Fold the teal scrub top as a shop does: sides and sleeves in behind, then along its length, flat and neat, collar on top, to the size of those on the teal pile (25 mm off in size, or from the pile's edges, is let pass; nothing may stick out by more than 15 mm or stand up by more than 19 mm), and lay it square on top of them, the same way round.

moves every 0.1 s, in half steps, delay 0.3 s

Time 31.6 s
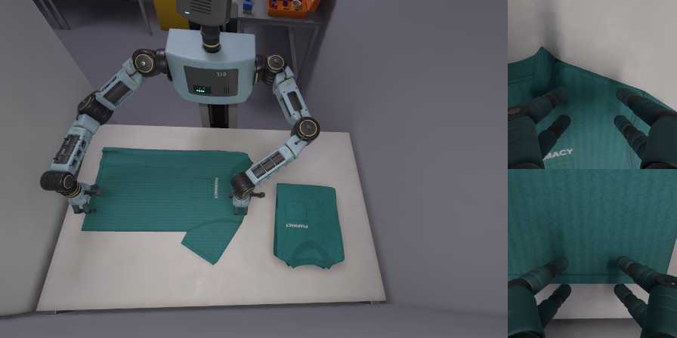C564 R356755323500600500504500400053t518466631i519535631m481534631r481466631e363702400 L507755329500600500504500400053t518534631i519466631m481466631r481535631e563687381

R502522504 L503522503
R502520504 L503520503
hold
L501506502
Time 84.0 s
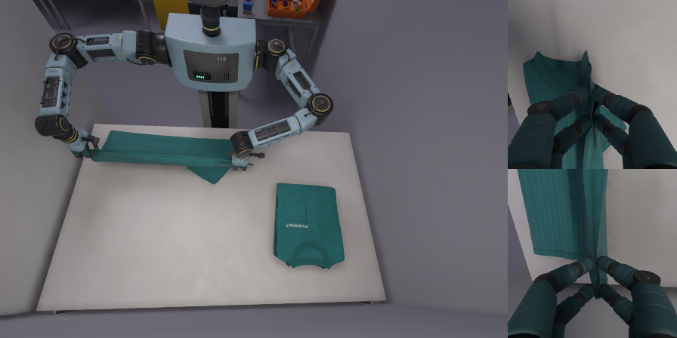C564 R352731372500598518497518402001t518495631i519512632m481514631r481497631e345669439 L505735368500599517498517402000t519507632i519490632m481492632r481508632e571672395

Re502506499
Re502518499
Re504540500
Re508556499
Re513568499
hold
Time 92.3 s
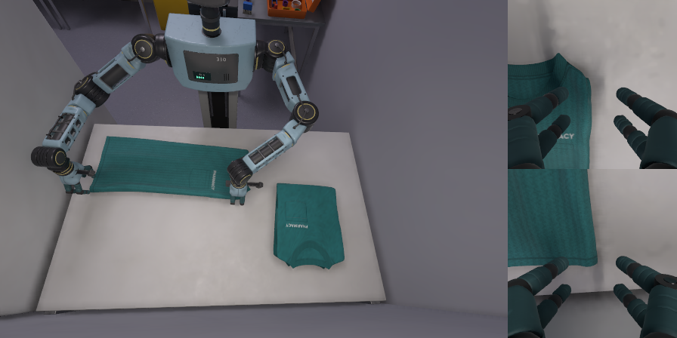C564 R351742339499600500498500400052t519466631i519534631m481534631r481466631e360694415 L504743336500600500498500400052t519534631i519466631m481466631r481534631e559675389

R537492505500480500500t500503500i500494499m500494499r500506499 L470492531500520500500t500496499i500506499m500506499r500494499
R544490506500476500500t500501500i500499500m500499500r500501500 L464492536500524500500t500499500i500502500m500501500r500499500
R549490507500472500500t500504500i500494499m500494499r500506499 L457490541500528500500m500501500r500499500
R552488508500470500500t500500501i500501501m500501501r500499501 L454490545500530500500
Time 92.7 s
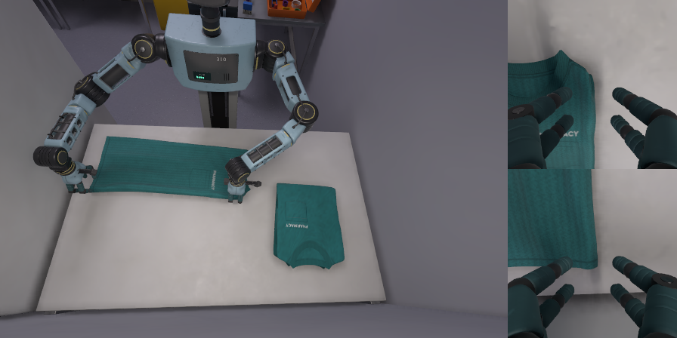C564 R354742339499600500504500400042t519471631i519529631m481529631r481471631e359694416 L501742338500600500492500400042t519529631i519471631m481471631r481529631e558675388

R556488508499468498500 L450490549501532502500
R561488508501466497500 L447490552501534502500
R566490510502464499500t500499500i500501500r500499500 L443490554500536500500
R568490509500462500500m500501500 L442490557500538500500
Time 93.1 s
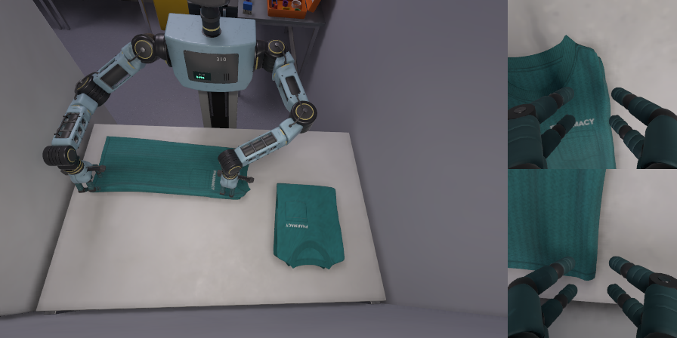C564 R362740340499600500520500402039t519472631i519527631m481527631r481473631e359695417 L493740345500600499476500403041t519529631i519472631m481471631r481528631e557675388

R569490508500460500500 L440490557500538500500e466494489
R570492510500460500500 L437492561500540500500e464492488
R572492509500458500500 L436494562501540502500
R574494509500458500500 L434496562501542502500
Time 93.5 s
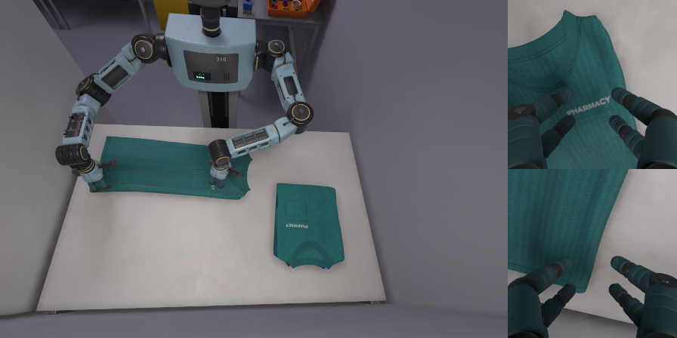C564 R373739341499600500540500408041t519471631i519528631m481528631r481472631e360696416 L484739353500600499456500410041t519529631i519472631m481472631r481528631e553674386

R577496510499458498500 L434498562501542502500
R577498510501458497500 L432500563500542500500
R577502510502456499500 L433502565500542500500
R577504510500456500500 L431504566500544500500
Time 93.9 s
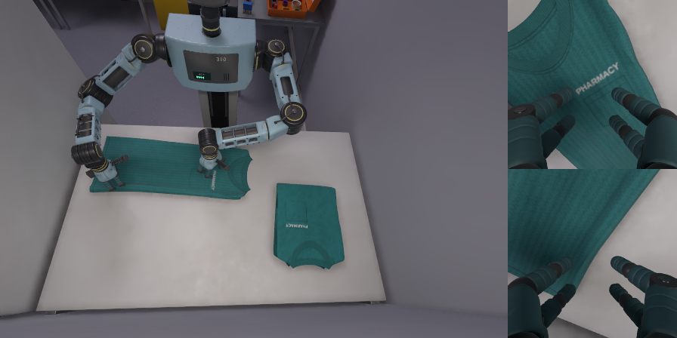C564 R385738342499600499560500420041t519471631i519528631m481528631r481472631e362697415 L473738363500600500437500423041t519529631i519472631m481472631r481528631e546673384

R577506510500456500500 L433506565500544500500
R577506510500458500500 L432508563501542502500
R574508509500458500500 L434508562501542502500
R574510509500460500500 L436510562501540502500
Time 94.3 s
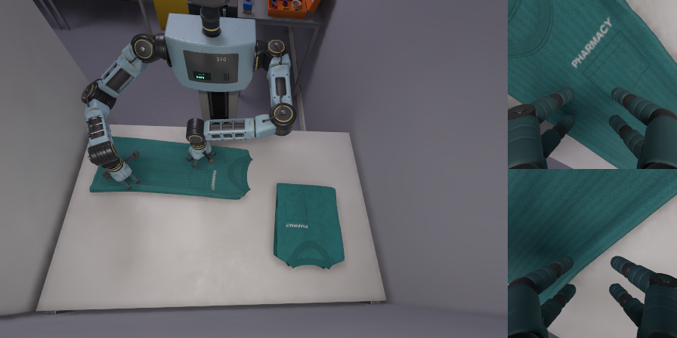C564 R397739344499600500578500437041t519471631i519528631m481528631r481472631e365699412 L461739373500600499420500440041t519529631i519472631m481472631r481528631e537674383

R569512508500460500500 L437512561500540500500
R569514508499462498500 L440514557500538500500
R568514509499462498500 L442514557500538500500
R565514508500464500500 L443514554501536502500
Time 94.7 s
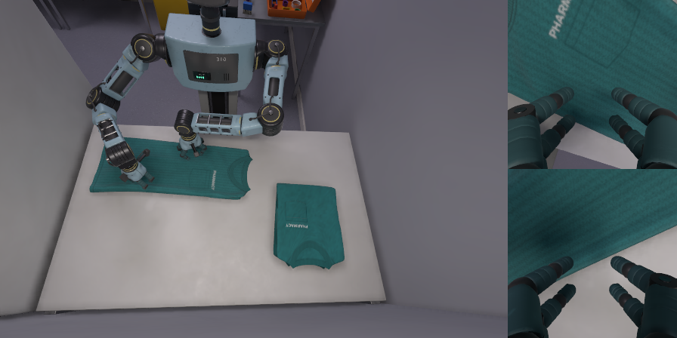C564 R408741345499600500590501457041t519471631i519528631m481528631r481472631e369701409 L450741383500600500408500460041t519529631i519472631m481472631r481528631e526675383

R561514508500466500500 L447514552501534502500
R556514508500468500500 L451514548499532503500
R553514507500470500500 L454514545498530501500
R549512507500472500500 L457512541498526501500
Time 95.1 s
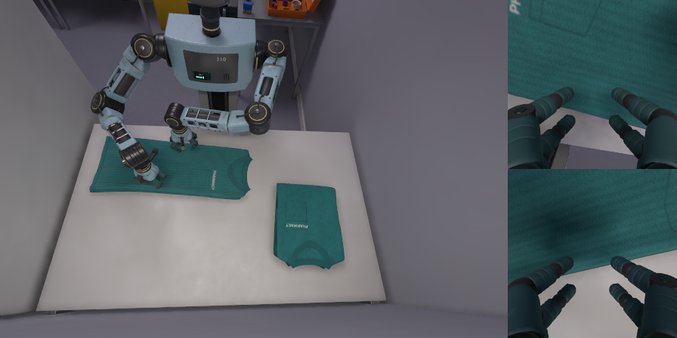C564 R419743346499600500597501477041t519471631i519528631m481528631r481472631e374703406 L441743391500600500402500480041t519529631i519472631m481472631r481528631e516677385

R544512506500476500500 L463512539500524500500
R537508505500480500500 L468510532501520502500
R526506504 L481506522
hold
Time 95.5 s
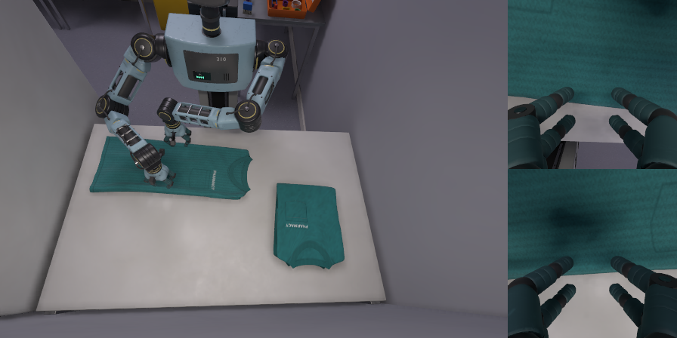C564 R427746347499600500600501493041t519471631i519528631m481528631r481472631e378704403 L433746398500600500400500496041t519529631i519472631m481472631r481528631e508678388

L498500505
R503498503499498498500
hold
hold
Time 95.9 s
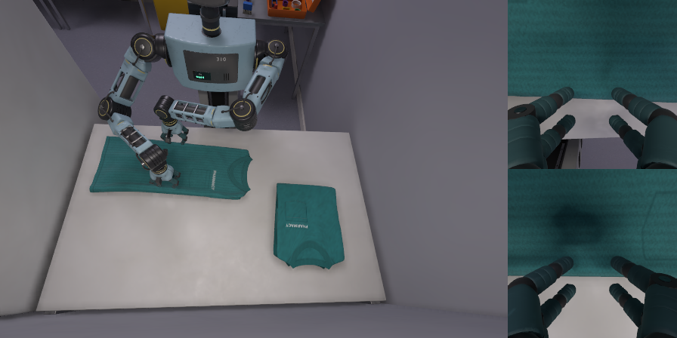C564 R430747347499600500600501498041t519471631i519528631m481528631r481472631e379705403 L431747400500600500400500501041t519529631i519472631m481472631r481528631e505679389

R500514500500502500500 L502514495500502500500
R499530498 L506530489500504500500
R498542496500504500500 L505542482
R498544496500504500500 L507544482500504500500
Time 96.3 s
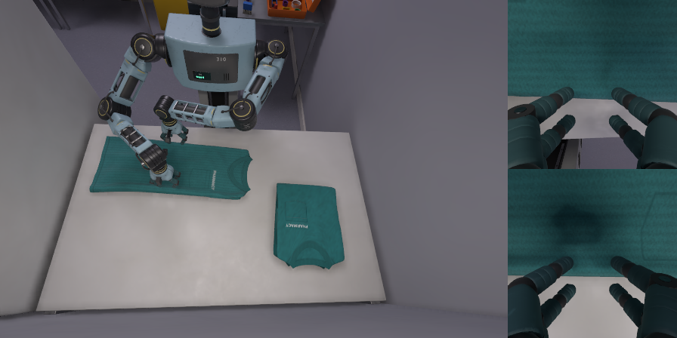C564 R430747347500600500600500498041t519471631i519528631m481528631r481472631e379705403 L430747400500600500400500501041t519529631i519472631m481472631r481528631e505679389

R499536498 L505538487
R500528500 L504528494
R501524502 L502524499
R501522502 L501522502
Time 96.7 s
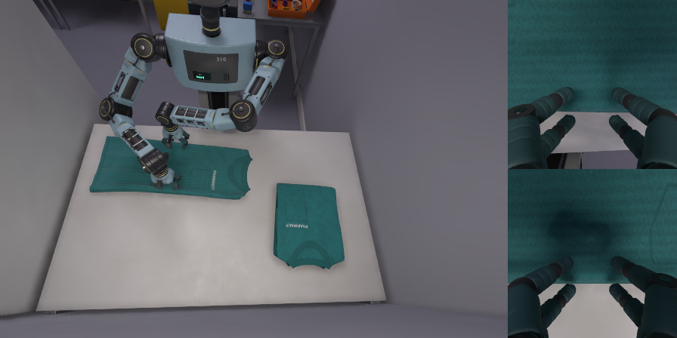C564 R429754346500600500600500496041t519471631i519528631m481528631r481472631e380707404 L431754397500600500400500504041t519529631i519472631m481472631r481528631e505682390

R501520502 L503520501
R501518502 L503518501
hold
hold
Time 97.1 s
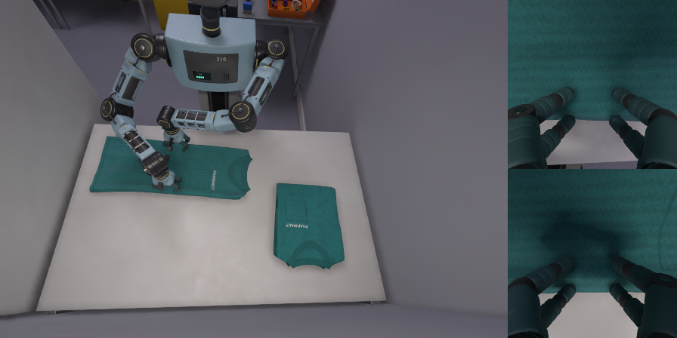C564 R429758346500600500600500496041t519471631i519528631m481528631r481472631e380708405 L431758397500600500400500504041t519529631i519472631m481472631r481528631e505683390

hold
Rr500499500 L501502502
R501502502
Rt500505500i500495500m500495500r500505500 Lt500495500i500505500m500505500r500495500
hold
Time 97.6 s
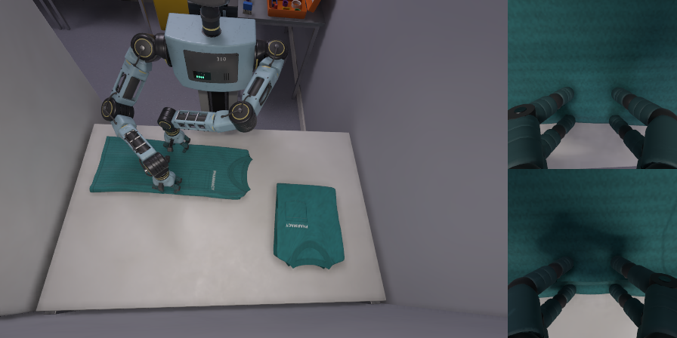C564 R429759346500600500600500496041t519471631i519528631m481528631r481472631e380708405 L431759397500600500400500504041t519529631i519472631m481472631r481528631e505684391

Rt500505500m500495500 Lt500495500i500505500
Rt500506500i500495500m500495500r500505500 Lt500495500i500505500m500505500r500495500
Rt500506500i500495500m500495500r500505500 Lt500495500i500505500m500505500r500495500
Rt500506500i500495500m500495500 Lt500495500i500505500
Rt500506500i500495500m500495500r500504500 Lt500495500i500505500m500505500r500495500
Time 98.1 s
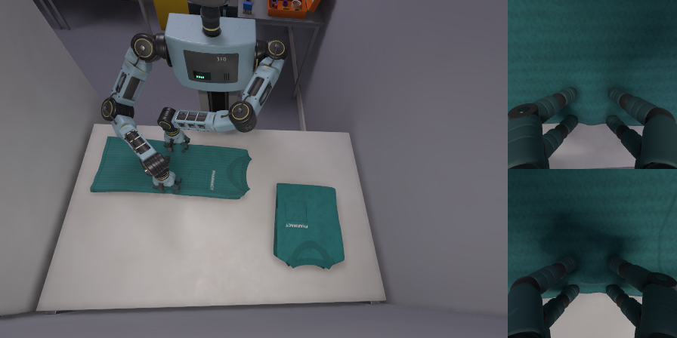C564 R429759346500600500600500496031t519477631i519524631m481523631r481477631e380708405 L431759397500600500400500504032t519524631i519476631m481476631r481524631e505684391

Rt500506500i500495500m500495500r500504500 Lt500495500i500505500m500505500r500496500
Rt500506500i500495500m500495500r500504500 Lt500495500i500505500r500496500
Rt500506500i500495500m500495500r500504500 Lt500495500i500505500m500505500r500496500
Rt500506500i500495500m500495500r500504500 Lt500495500i500505500m500505500r500496500
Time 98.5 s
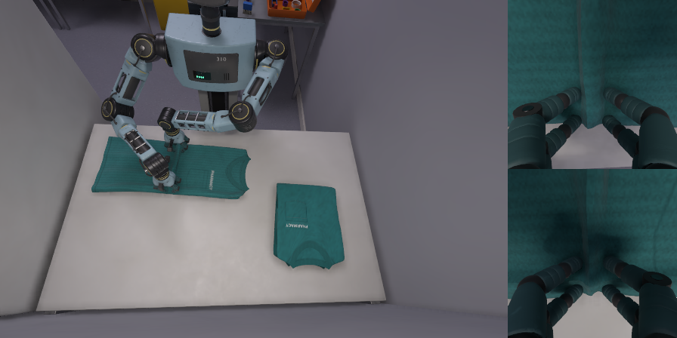C564 R429759346500600500600500496019t519483631i519519631m481518631r481482631e380708405 L431759397500600500400500504021t519518631i519481631m481480631r481519631e505684391

Rt500506499i500495500m500494500r500504500 Lt500494500i500506500m500505500r500496500
Rt500507499i500494500m500494500r500505500 Lt500494500i500506500m500505500r500496500
Rt500507499i500494499m500494499r500505500 Lt500494499i500506499m500505500r500495500
Ri500493499m500493499r500505500 Lt500495499i500507499m500506500r500495500
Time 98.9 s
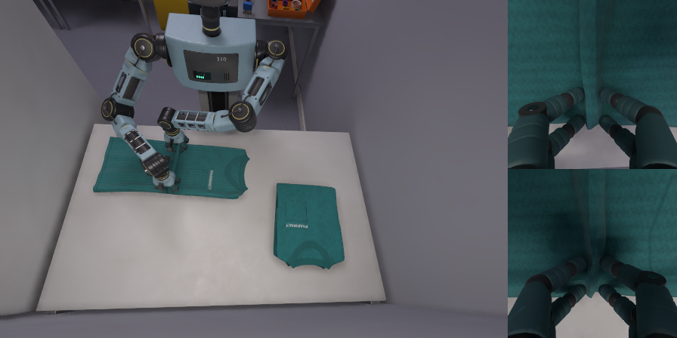C564 R429759346500600500600500496010t519489632i519515631m481514632r481486631e380708405 L431759397500600500400500504013t519514632i519485632m481485631r481515631e505684391

Rt500501499i500493499m500493499r500505500 Lt500498499i500503499m500506500r500500499
Ri500495499r500506499 Lt500499499m500507499r500501500
Ri500498499m500498499r500507499 Lm500508499
Rr500507499 Lm500508499
Rt500511495i500483492m500483492r500516492 Lm500503499r500499500
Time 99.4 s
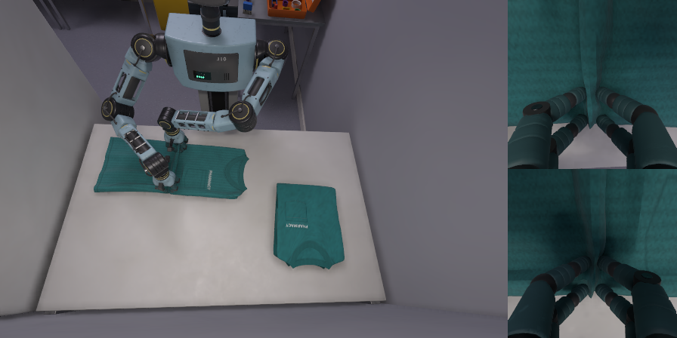C564 R429759346500600500600500496006t519490632i519512632m481511632r481489632e380708405 L431759397500600500400500504009t519512632i519487632m481489632r481514631e505684391

Rt500520489i500468482m500468481r500529482 Lt500488495i500517492m500517491r500484493
Rt500528481i500458468m500457467r500539468 Lt500478489i500531482m500531480r500469483
Rt500528482i500459469 Lt500472482i500540470m500540468r500460471
Li500538471m500538469
Lr500462472
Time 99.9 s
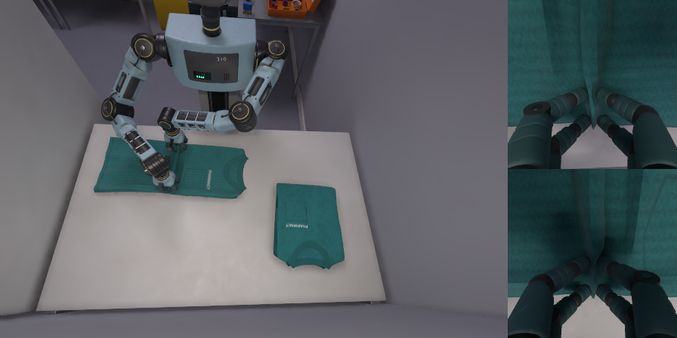C564 R429759346500600500600500496003t518492631i519511631m481510632r481492631e380708405 L431759397500600500400500504003t519509630i519490630m481493631r481512631e505684391

Lt500475484
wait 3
R500492500 L502492504
R500482500 L502482504
R500472500m500459468 L502470504m500537470
R503462501 L503464503
R503456501 L503458503
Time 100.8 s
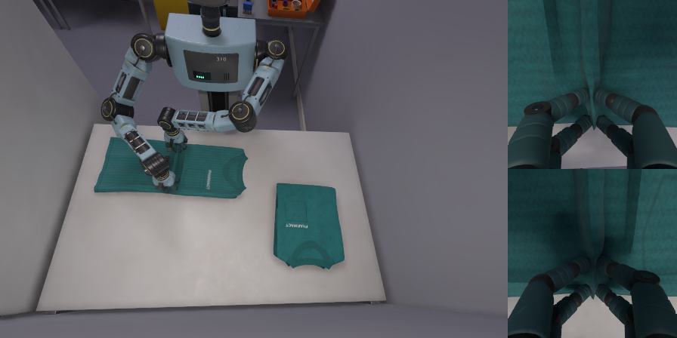C564 R429758346500600500600500496002t518492631i519511631m481510632r481492631e380708405 L431758397500600500400500504002t519508630i519490630m481493631r481512630e505684390

R501454502r500538469 L503454503
R501450502 L501450502
R502446504 L501448502
R503444501 L501444502
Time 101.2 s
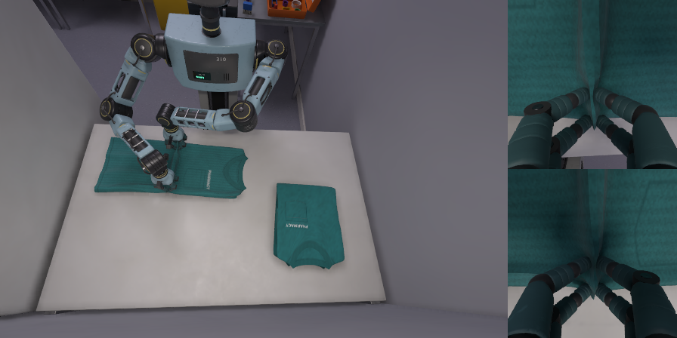C564 R429752346500600500600500496002t518492631i519511631m481510632r481492631e379706403 L431752397500600500400500504002t519508630i519490630m481493631r481511630e506681389

R503444503e494472483 L502444504
R503442501e488462479 L503442503
R501442502e486456478 L502442504
R501440502e484454479 L503442501
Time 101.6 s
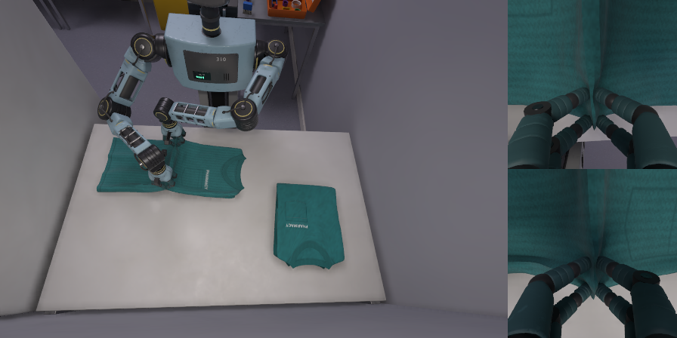C564 R429743346500600500600500496002t518492631i519511631m481510632r481492631e379704402 L431743397500600500400500504002t519508630i519490630m481493631r481511630e506677388

R502440504e486452478 L501442502
R501442502e487452480 L503442501
R501444502e487452482 L502444504
R501446502e488452483 L503446503
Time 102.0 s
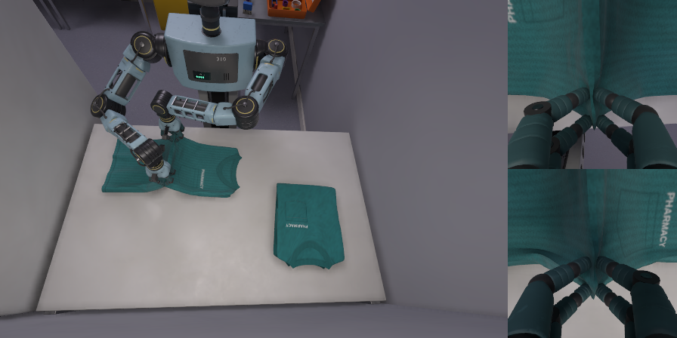C564 R429734346500600500600500496002t518492631i519511631m481510632r481492631e376696398 L431734397500600500400500504002t519508630i519490630m481493631r481511630e507672387

R502448504e489452485 L502450504
R503452503e492454486 L501452502
R503456503e492456488 L501456502
R501462502e493460490 L503462501
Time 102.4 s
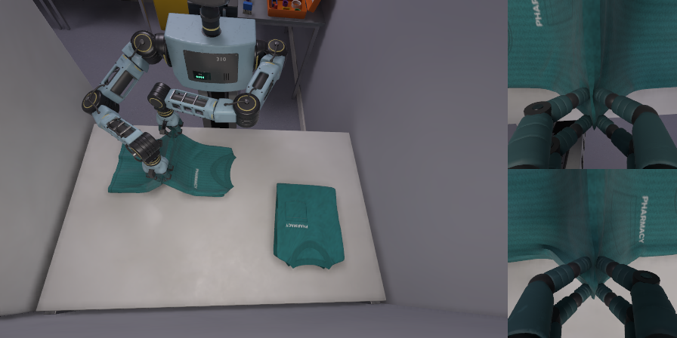C564 R429725346500600500600500496002t518492631i519511631m481510632r481492631e374688396 L431725397500600500400500504002t519508630i519490630m481493631r481511630e507669387

R501466502e496466491 L503468501
R501476502 L503478503
hold
L502494504
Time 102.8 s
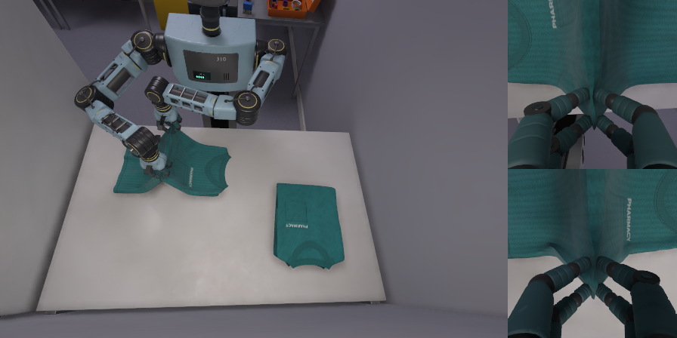C564 R429719346500600500600500496002t518492631i519511631m481510632r481492631e373682394 L431719397500600500400500504002t519508630i519490630m481493631r481511630e507666387

hold
hold
hold
hold
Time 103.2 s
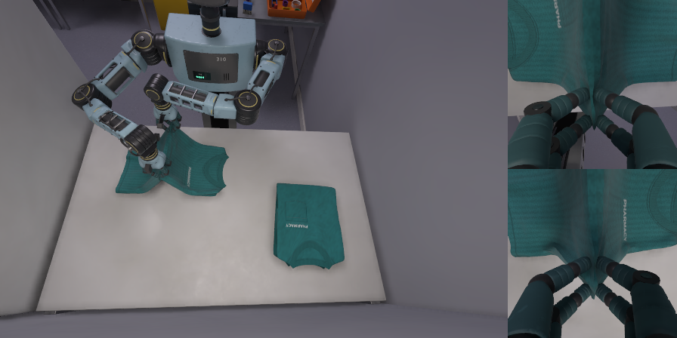C564 R429717346500600500600500496002t518492631i519511631m481510632r481492631e372680394 L431717397500600500400500504002t519508630i519490630m481493631r481511630e507665387

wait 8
R502490504e502492499 L503490501e500494500
R502476504e502478499 L503476501e500480500
R503460503e502460499 L503460501e500464500
R503444503e504448498 L502446504e498450501
R503432503e503438497 L502432504e498438501
R501430502e503438497 L502430504e498438501
